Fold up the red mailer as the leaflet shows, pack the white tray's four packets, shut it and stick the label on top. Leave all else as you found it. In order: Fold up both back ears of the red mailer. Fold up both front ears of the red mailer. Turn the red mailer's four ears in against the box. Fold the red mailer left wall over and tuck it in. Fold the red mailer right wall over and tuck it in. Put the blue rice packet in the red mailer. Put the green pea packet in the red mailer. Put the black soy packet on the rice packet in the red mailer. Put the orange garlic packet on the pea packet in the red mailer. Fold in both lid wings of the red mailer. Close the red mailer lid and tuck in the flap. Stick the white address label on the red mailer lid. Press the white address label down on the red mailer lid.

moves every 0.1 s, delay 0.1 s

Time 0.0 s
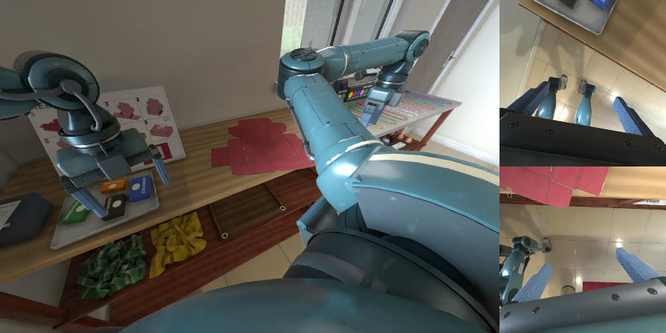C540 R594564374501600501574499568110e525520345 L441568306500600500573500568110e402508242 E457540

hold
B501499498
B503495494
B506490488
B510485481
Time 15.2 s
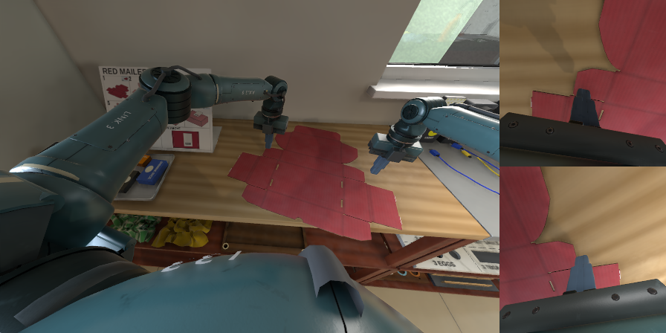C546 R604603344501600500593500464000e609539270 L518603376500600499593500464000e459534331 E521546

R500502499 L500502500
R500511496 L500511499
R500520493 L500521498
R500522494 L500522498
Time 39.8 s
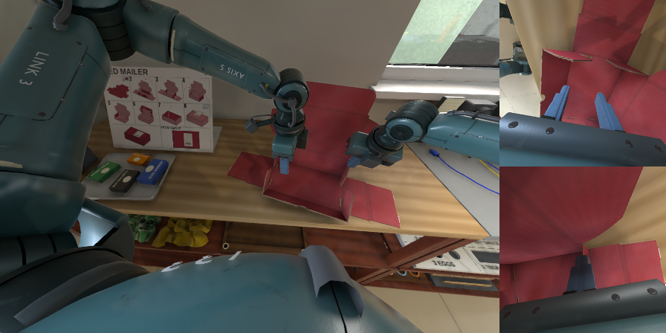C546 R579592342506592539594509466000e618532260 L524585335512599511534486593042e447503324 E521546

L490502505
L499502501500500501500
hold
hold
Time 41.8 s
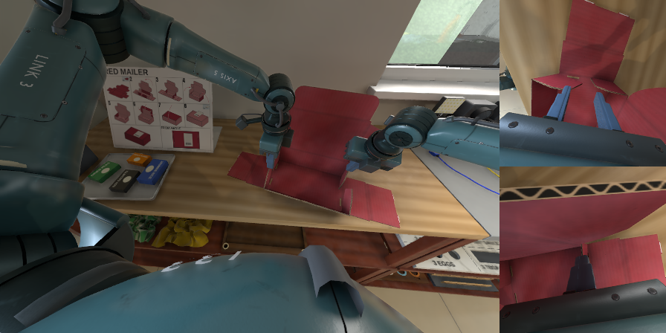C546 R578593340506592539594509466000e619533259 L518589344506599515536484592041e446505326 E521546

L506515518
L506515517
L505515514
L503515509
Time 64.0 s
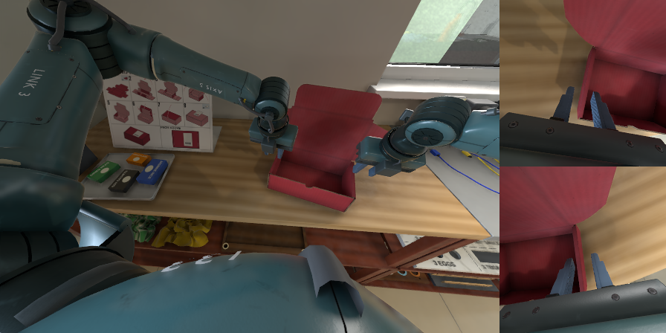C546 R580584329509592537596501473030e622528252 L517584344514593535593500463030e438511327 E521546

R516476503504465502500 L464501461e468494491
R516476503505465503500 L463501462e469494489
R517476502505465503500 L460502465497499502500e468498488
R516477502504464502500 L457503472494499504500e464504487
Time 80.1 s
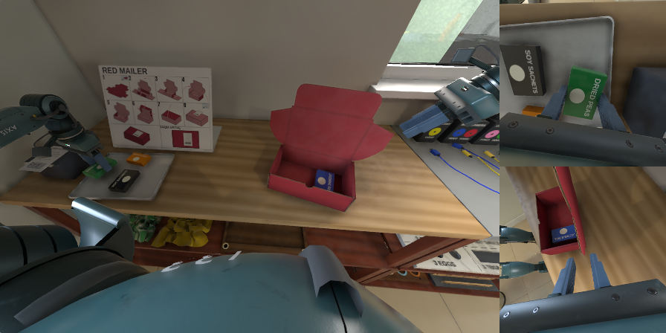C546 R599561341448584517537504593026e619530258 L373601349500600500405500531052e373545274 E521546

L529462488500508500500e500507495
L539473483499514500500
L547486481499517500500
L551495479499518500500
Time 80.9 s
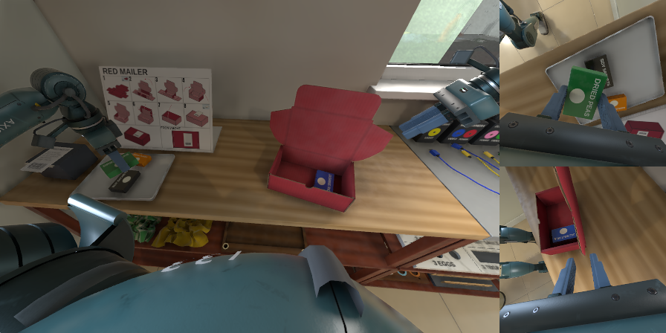C546 R599561341448584517537504593026e619530258 L408586335499600501425499566052e372548270 E521546

L553499479499518499500e503491516
L553499479499518499500e504486521
L552499479499517499500
L552499479500517499500
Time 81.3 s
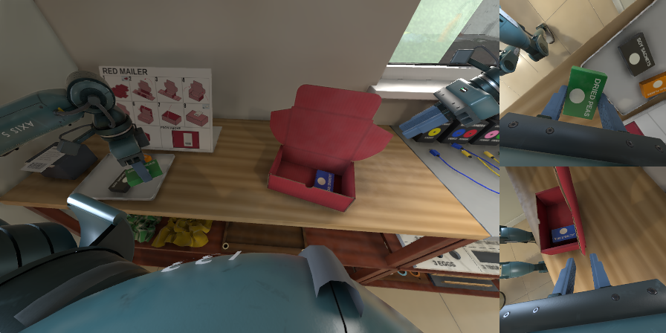C546 R599561341448584517537504593026e619530258 L430585326499600500445499584052e373544276 E521546

L552499479499517500500
L553498479497518500500
L553498479495518500500e528465547
L553499479494518500500e537461548
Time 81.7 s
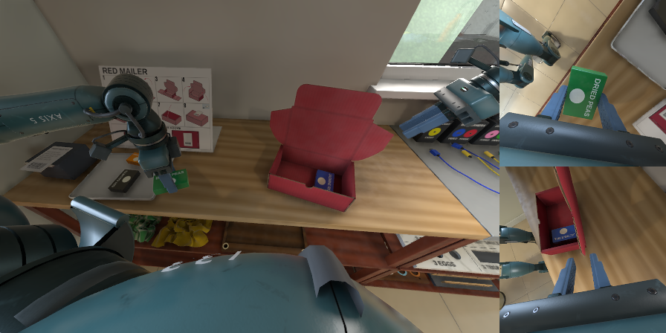C546 R599561341448584517537504593026e619530258 L452584317499600498468501595052e380534292 E521546

L552499479496517500500
L553499479498517500500
L554498481501517498500
L554498486504518497500
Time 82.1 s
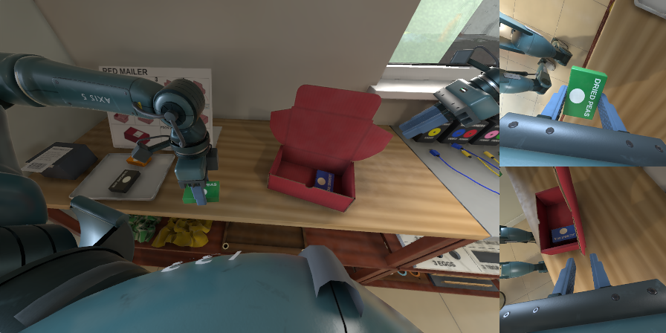C546 R599561341448584517537504593026e619530258 L474584308496600495493504600052e398519312 E521546

L552499500504518497500e554484525
L550500516502517497500e548491519
L548500528500517498500e542498515
L545500534500517499500e539502513
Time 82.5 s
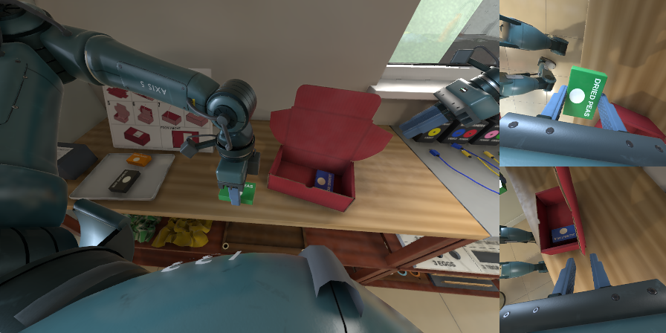C546 R599561341448584517537504593026e619530258 L495583310499600500519500598052e421512323 E521546

L544500536500514499500e538504511
L543500537500510499500e539505509
L543501537
L543501536
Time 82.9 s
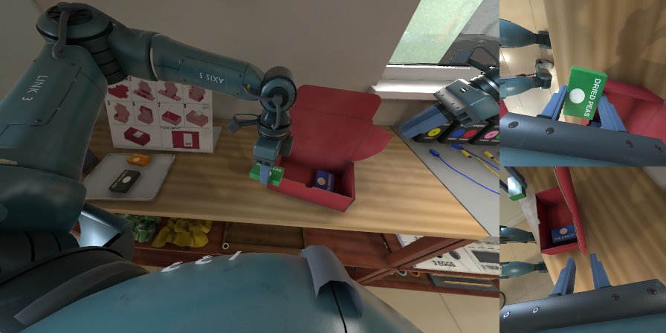C546 R599561341448584517537504593026e619530258 L514583325499600500537501593052e438514328 E521546

L544502536
L542505535
L532521528
L521539518
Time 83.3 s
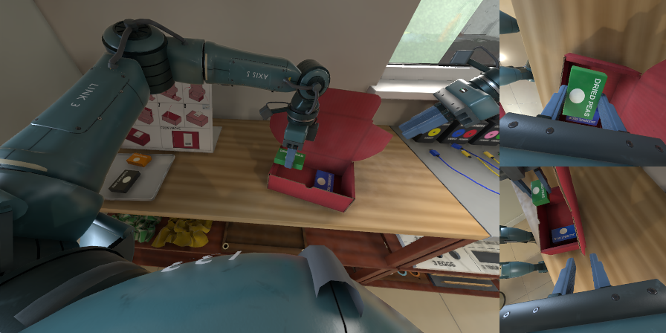C546 R599561341448584517537504593026e619530258 L531585340500600500537501593052e455518329 E521546

L510551510
L503553504501501500500
L500539501
L500522500
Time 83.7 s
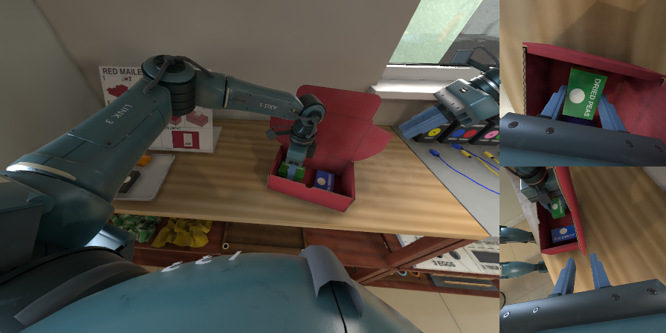C546 R599561341448584517537504593026e619530258 L535605343499600500538500593052e463529330 E521546

L500509501e502500499
Le501497499
hold
hold
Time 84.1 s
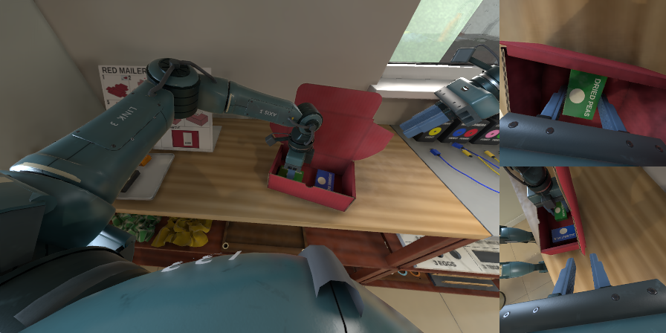C546 R599561341448584517537504593026e618530258 L535608343500600501538500593052e464530330 E521546

L500500500500500500513
hold
hold
hold
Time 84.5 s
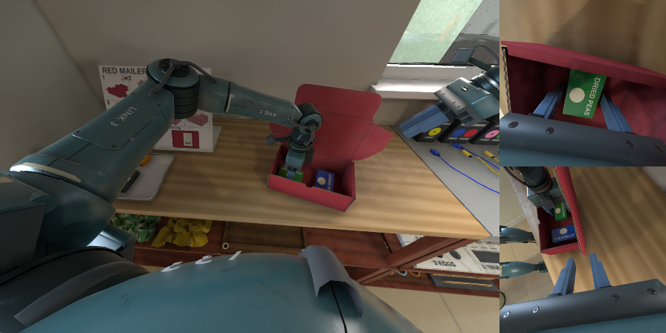C546 R599561341448584517537504593026e619530258 L535608343500600501538500593065e464530330 E521546

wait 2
L500496500
L500477500
L499455499
L497445496
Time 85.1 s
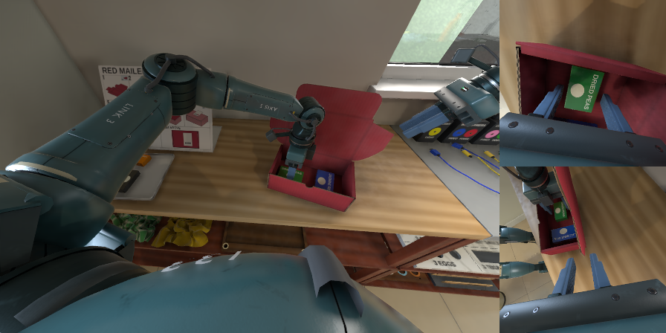C546 R599561341448584517537504593026e619530258 L535602343500600501538499593065e464528330 E521546

L491449492499500500503
L478466481
L465484470
L459495464
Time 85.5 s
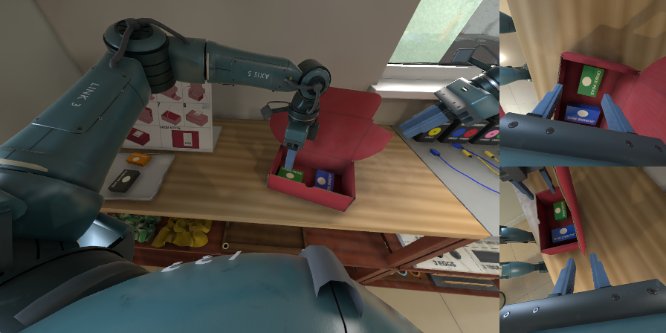C546 R599561341448584517537504593026e618530258 L528584338500600500538500593068e456518329 E521546

L458499463
L457501463e460491495
L456501463
L456501462500505500500
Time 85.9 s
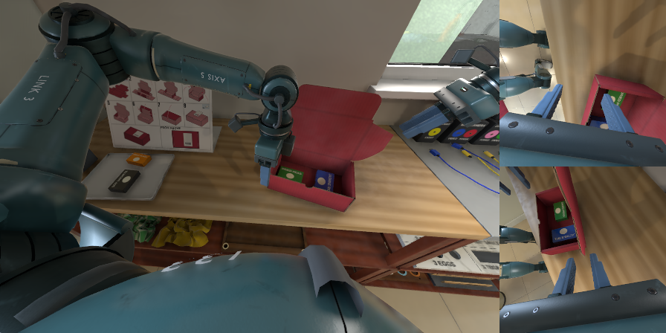C546 R599561341448584517537504593026e619530258 L510583322500600501538499593068e438514328 E521546

L457502462499511501500
L456502465499515501500
L453502470498517501500
L450504486495517502500e451511479
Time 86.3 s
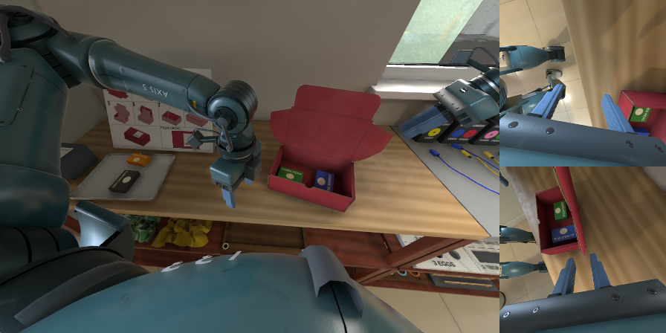C546 R599562341448584517537504593026e619530258 L491584307500600500553500585068e421514324 E521546

L448505503492517504500
L447506514492518502500
L446507519495518499500
L447507521500518497500
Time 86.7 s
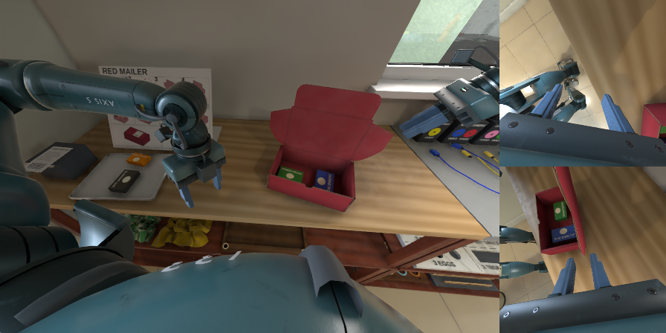C546 R599561341448584517537504593026e619530258 L469585309497600491572508569068e399522313 E521546

L447507521504518497500
L447507521506518498500
L446507522507518499500
L447507522505517500500
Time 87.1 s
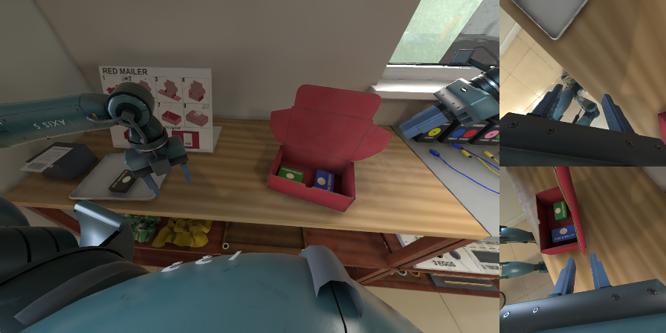C546 R599561341448584517537504593026e619530258 L447588317501600497588501548068e379535291 E521546

L446507522502518501500
L447507522500518501500e491518468
L447507522500518501500e495516476
L447507522501517501500e497511481
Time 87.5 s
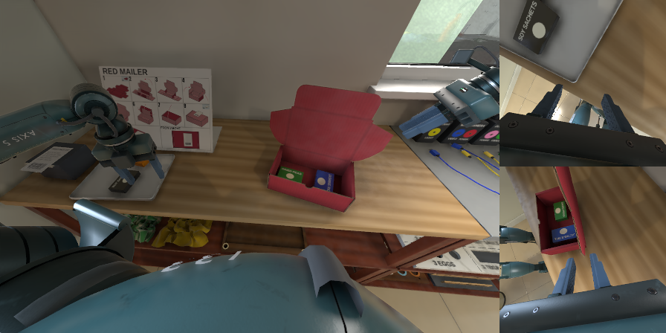C546 R599561341448584517537504593026e619530258 L425590327501600500597499523068e373544274 E521546

L445508521500517501500e498505486
L446507521500518501500e499503491
L450506520501517501500e500501497
L468504513501511501500e500501499
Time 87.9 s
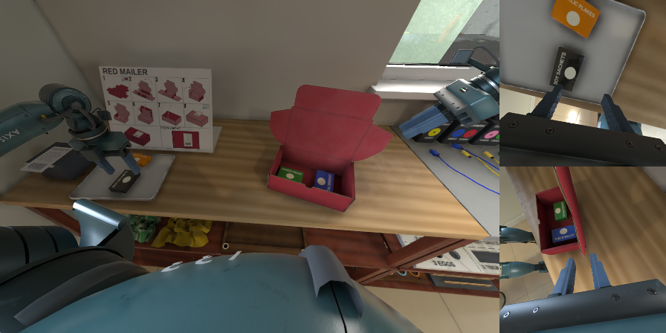C546 R599561341448584517537504593026e619530258 L402593335501600500600499498068e372547267 E521546

L487502505
hold
hold
L496518502500501501500
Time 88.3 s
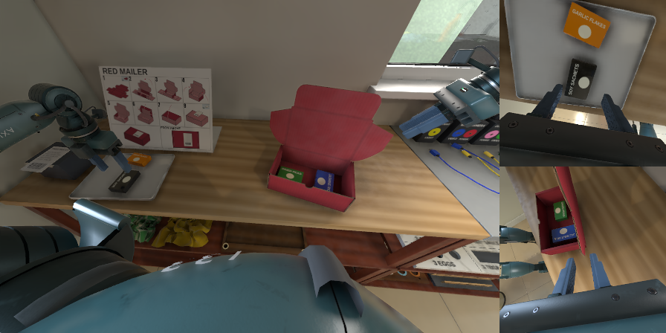C546 R599561341448584517537504593026e619530258 L397594338500600500600500491068e371548267 E521546

L493534503500503500500
L494534502
L498525501
L500515501
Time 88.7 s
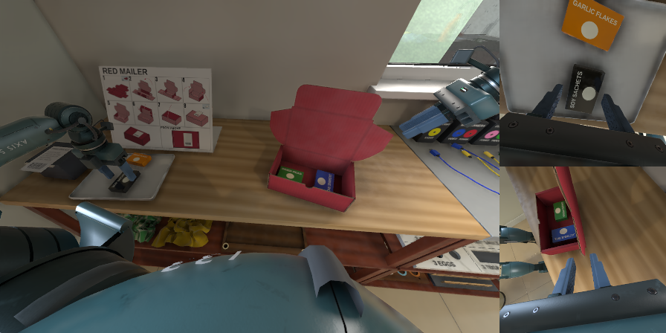C546 R599561341448584517537504593026e619530258 L395605338500600500599500489068e371547266 E521546

L500509500
hold
hold
hold
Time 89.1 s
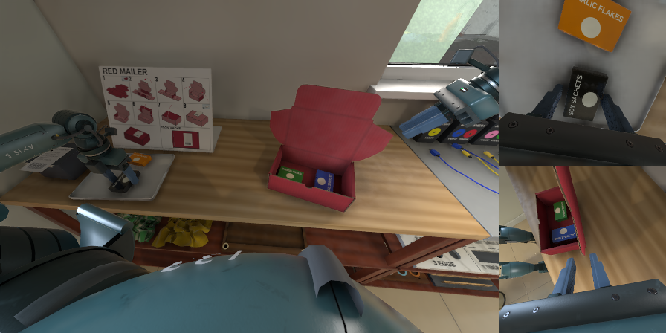C546 R599561341448584517537504593026e619530258 L395609338500600500599500489068e371546267 E521546

L500500500500500500496
hold
hold
L500500500500500500496
hold
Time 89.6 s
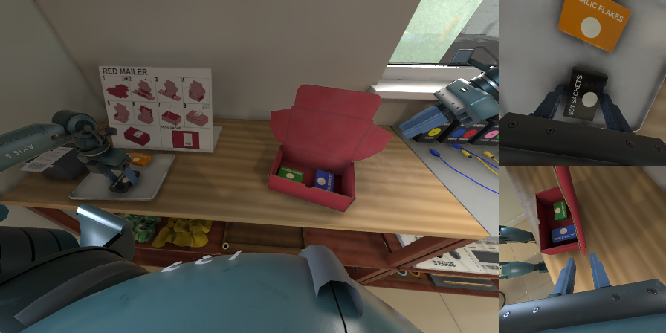C546 R599561341448584517537504593026e619530258 L395609338500600500599500489060e371546267 E521546

L500500500500500500496
hold
L500500500500500500496
hold
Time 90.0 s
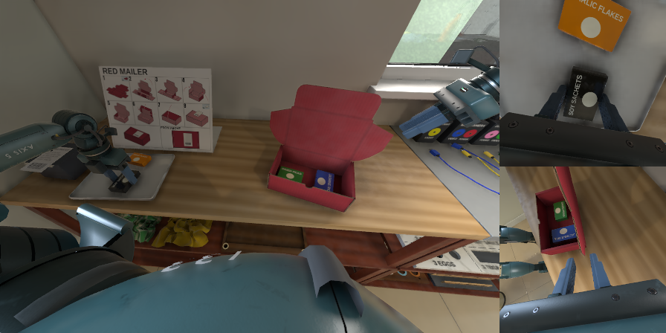C546 R599561341448584517537504593026e619530258 L395609338500600500599500489053e371546267 E521546

L500500500500500500496
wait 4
L500488500e501504501
L501475500500500500506e500504498
L509462497e500502499
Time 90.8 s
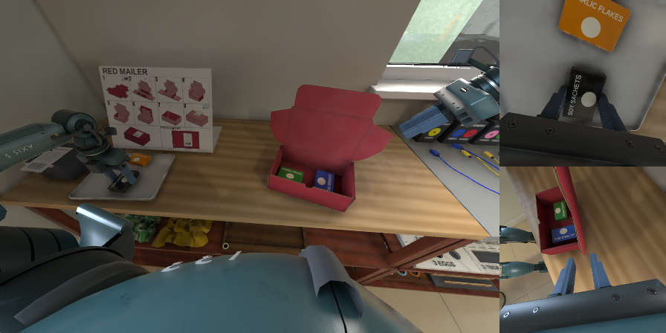C546 R599561341448584517537504593026e619530258 L395607338500600500599500489052e371547267 E521546

L518456492e501500504
R500500500 L529461488500502501500e501498506
L539473484499503500500e501497508
L546485482499503500500e501496510
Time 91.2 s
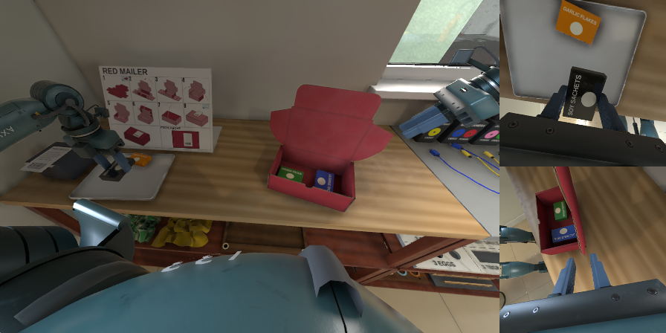C546 R599561341448584517537504593026e619530258 L402590336500600501599500488052e372547267 E521546

L550494481500503500500e502494513
L552498479500503499500e503491516
L552499479499503499500e505490522
L551499480499503499500
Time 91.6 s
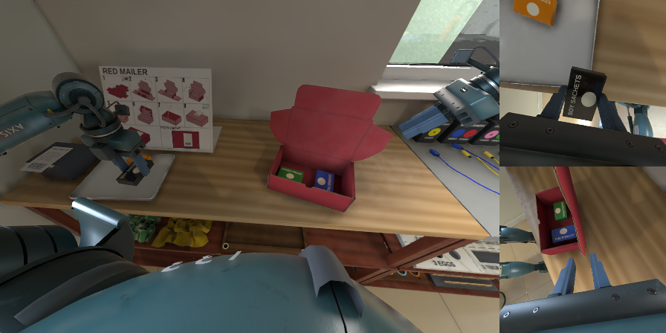C546 R599561341448584517537504593026e619530258 L423586327499600501599501483052e372545273 E521546

L552498480499503499500
L552498479497503499500
L552498479495503500500
L552498480494503501500
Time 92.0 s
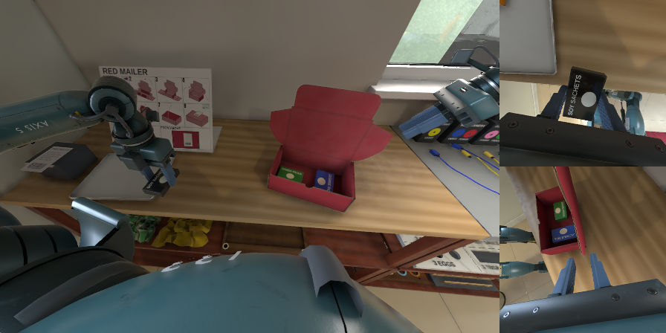C546 R599561341448584517537504593026e619530258 L445585318499600499598500479052e377537287 E521546

L552498480494503501500
L552498480496503501500e546471548
L552498480499503501500e553471544
L553498482503503499500e556475538
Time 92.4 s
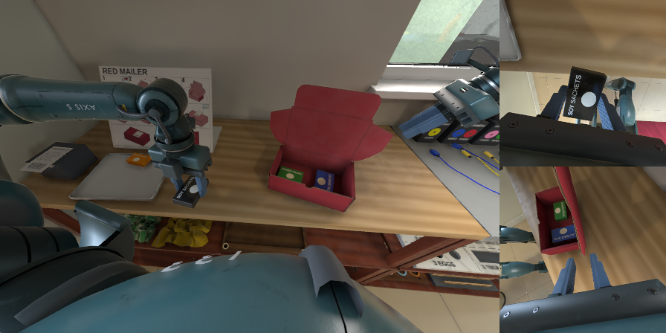C546 R599561341448584517537504593026e619530258 L466584310496600492597501474052e393525308 E521546

L554498486506503497500e558479531
L554498497505503496500e555485525
L555499509504503496500e553490520
L554500518502503497500e550494515
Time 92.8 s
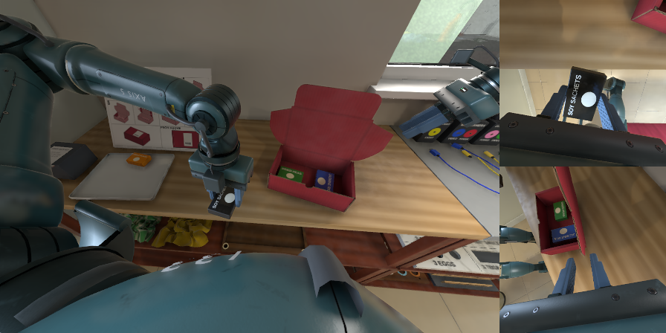C546 R599561341448584517537504593026e619530258 L489583304498600498595502470052e418515323 E521546

L552500522501503499500
L552499524500503499500
L552500524500503499500
L552500524500503499500
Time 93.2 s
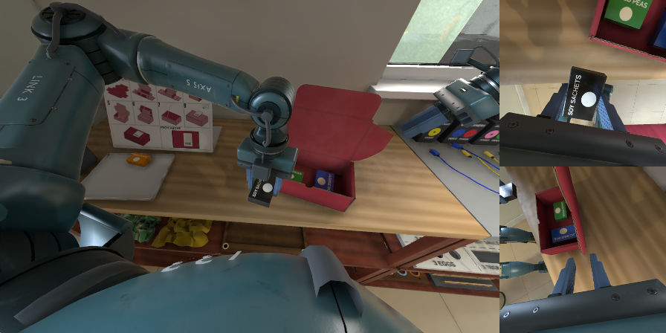C546 R599561341448584517537504593026e619530258 L511583312499600500594501466052e439514328 E521546

L552500524
L552500524501501499500
L552500524
L551500525e548507491
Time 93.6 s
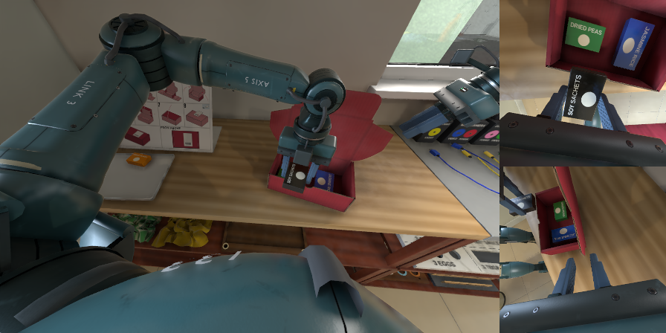C546 R599561341448584517537504593026e619530258 L533583322499600500593501463052e458517329 E521546

L551502525e550508487
L548510523
L541521520
L525537513
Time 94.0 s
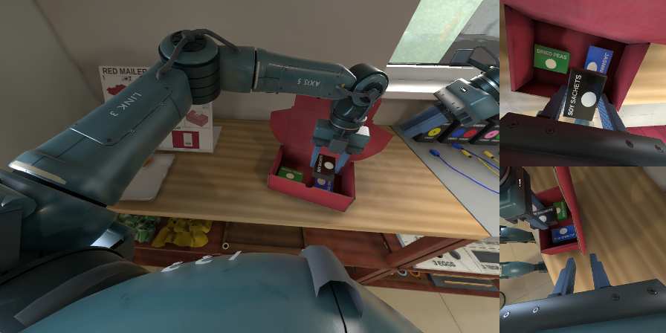C546 R599561341448584517537504593026e619530258 L554585331499600499593501463052e479522324 E521546

L510547507
L502538503
L500522502
L500509501
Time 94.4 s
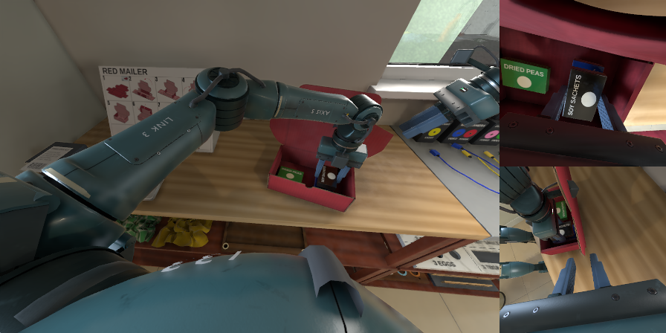C546 R599561341448584517537504593026e619530258 L560601334500600500593500463052e487532321 E521546

hold
hold
hold
L500500500500500500513
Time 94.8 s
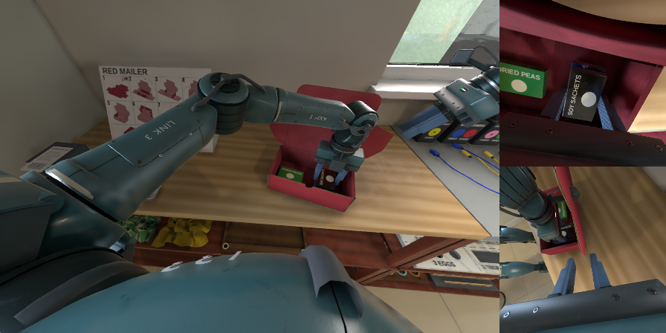C546 R599561341448584517537504593026e619530258 L560603334500600500593500463052e487533321 E521546

hold
hold
hold
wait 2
L500487500
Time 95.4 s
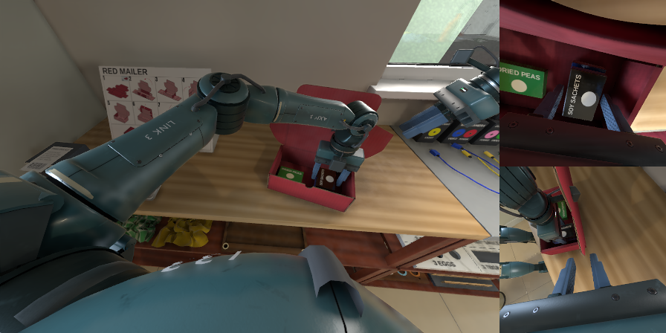C546 R599561341448584517537504593026e619530258 L560603334500600500593500463065e487533321 E521546

L500465500
L493453499
L480456496
L466470494500500500496
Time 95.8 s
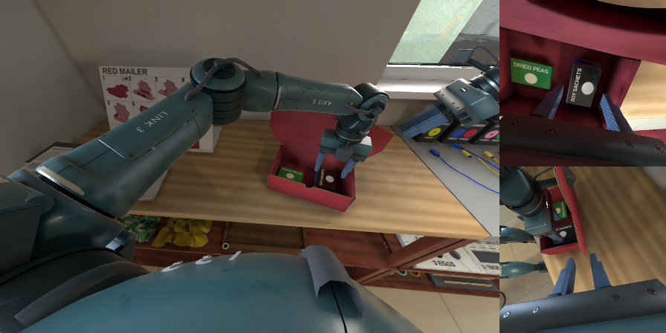C546 R599561341448584517537504593026e618530258 L559591334500600501593500463065e485527322 E521546

L454486492
L447498491e448487514
L445501491
L446501490
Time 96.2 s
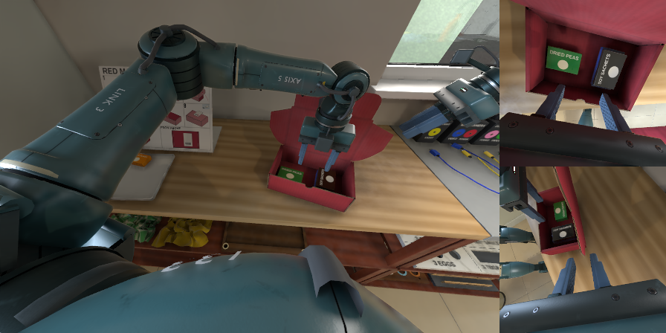C546 R599561341448584517537504593026e619530258 L541583331501600501593500463061e466519328 E521546

L445501490
L445501490499498501500
L445501491499495501500
L446502492499489500500e447498491
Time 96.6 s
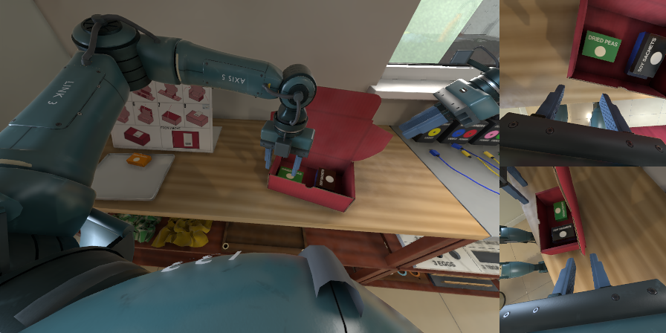C546 R599561341448584517537504593026e619530258 L518583327500600501593500464061e443517329 E521546

L445502494499483500500e446500487
L445502500499479501500e447503484
L446504508499478501500e449508481
L448506515500478500500e452512478
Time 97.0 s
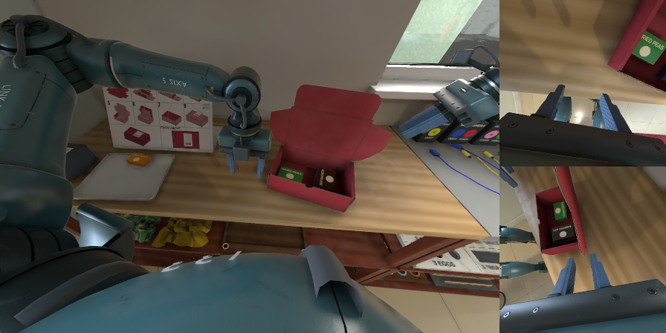C546 R599561341448584517537504593026e619530258 L494584325500600500599500485061e420517324 E521546

L449506519500478500500e456514476
L449505520500478501500e459514474
L449505521500479501500e463514473
L450505520500479500500
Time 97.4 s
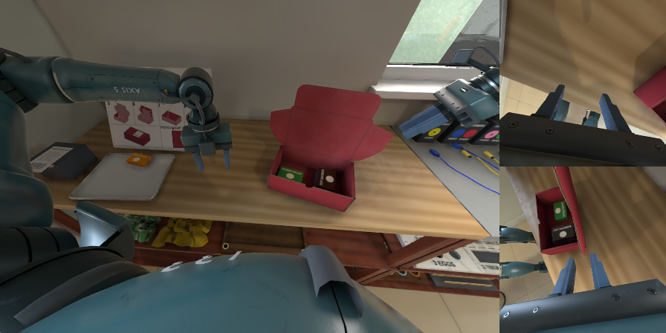C546 R599561341448584517537504593026e619530258 L472586333500600500598499518061e399523313 E521546

L450506520500478500500
L449506520500478501500
L450505521500479501500
L450505521500479500500
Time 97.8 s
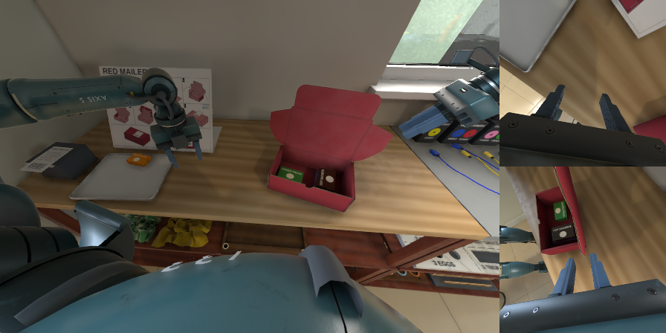C546 R599561341448584517537504593026e619530258 L450588341500600500587500549061e386530301 E521546

L450505520500478500500
L450506520500478501500
L450506520500479501500
L449505521500479500500
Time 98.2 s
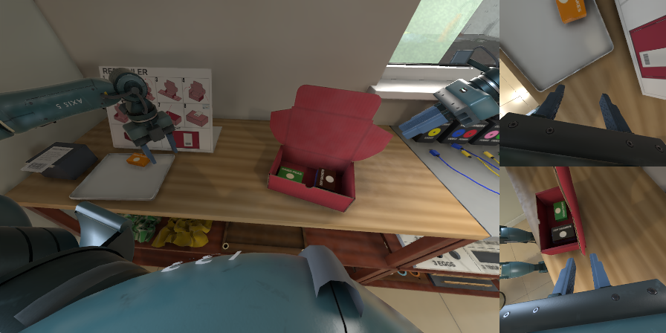C546 R599561341448584517537504593026e619530258 L429591350500600500567500574061e380535292 E521546

L450505520500479500500
L450505520500478501500
L449505521500478501500
L461504516501483500500
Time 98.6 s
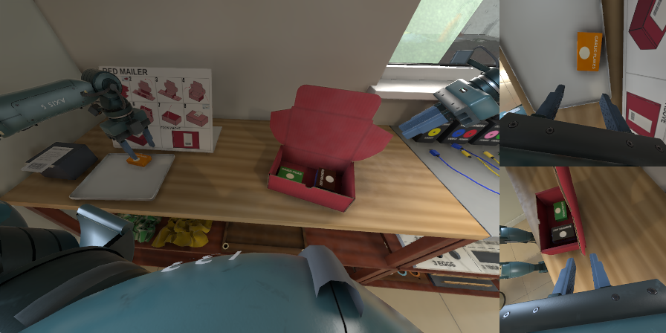C546 R599561341448584517537504593026e619530258 L407593359500600499540500592061e378537289 E521546

L482502508501492500500
L496500502
hold
hold
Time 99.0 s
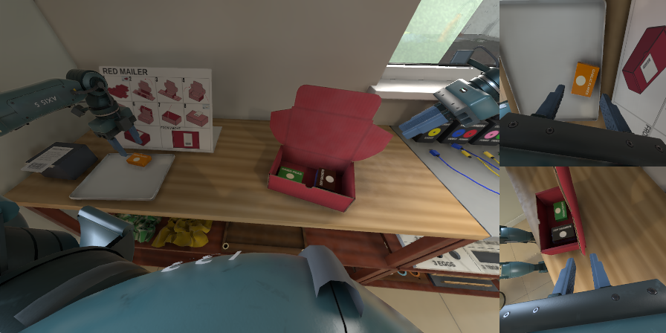C546 R599561341448584517537504593026e619530258 L396594363501600500525500597061e378537290 E521546

L498516501500500501496
L496530502
L496531502500500500496
L499523501
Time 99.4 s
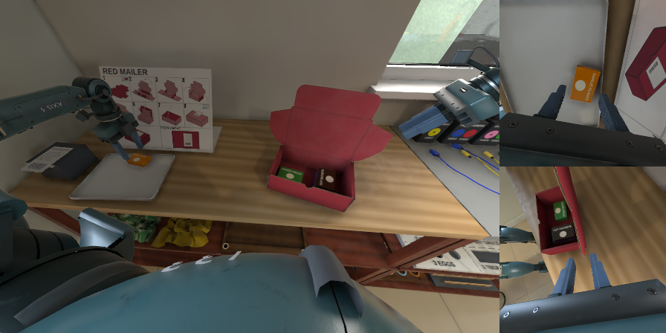C546 R599561341448584517537504593026e619530258 L395600363500600500525500597057e379537290 E521546

L500515500
L501508500
L500504500
hold
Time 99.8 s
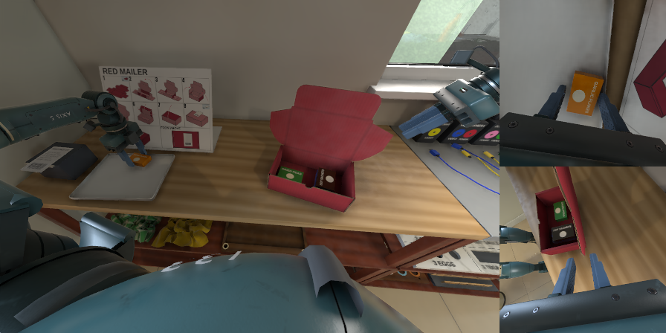C546 R599561341448584517537504593026e619530258 L395607364500600500525500597056e379538291 E521546

L500500500
L500500500500500500496
hold
L500500500
